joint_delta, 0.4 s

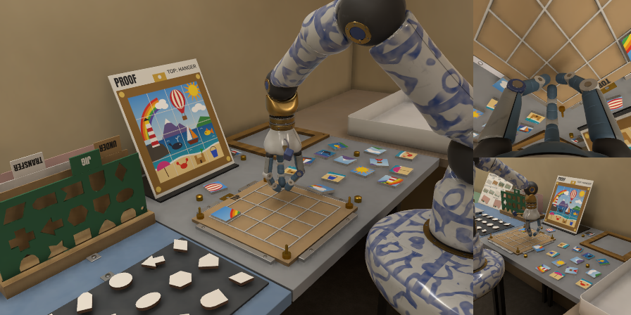R joints -65 39 -66 114 43 56 -45, 456 96 872, 0 0 -100, 93 37 0, 11, tips 0 -12 147, 13 8 147, -12 7 147. Torso joints 466. Base. Camera -178 769 1321, 71 -59 -37, -66 -75 -6

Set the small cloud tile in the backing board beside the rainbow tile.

R500500499500500500502489t500502500i496498500m503498500 B500500500
